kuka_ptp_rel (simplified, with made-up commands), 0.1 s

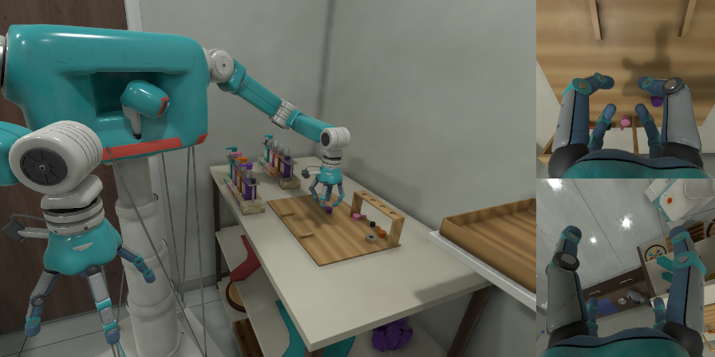R joints 68 46 -69 92 -100 86 148, 486 -202 214, 0 0 -100, 0 100 0, 126, tips 0 -73 123, 72 0 123, 0 72 123, -72 0 123. L joints 7 58 -14 99 59 -90 40, 364 481 102, -1 -1 -100, -91 -41 1, 43, tips 0 29 123, 28 0 123, 0 -28 123, -28 0 123. Torso joints 581. Base. Camera 867 -232 542, -68 62 -40, 66 75 4

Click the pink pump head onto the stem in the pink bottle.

R: PTP_REL {A1 0.00, A2 -0.03, A3 0.00, A4 -0.09, A5 0.01, A6 -0.01, A7 -0.06}
L: PTP_REL {A1 0.09, A2 -0.17, A3 -0.14, A4 -0.21, A5 -0.16, A6 0.09, A7 -0.05}
L: GRIP(43.6)
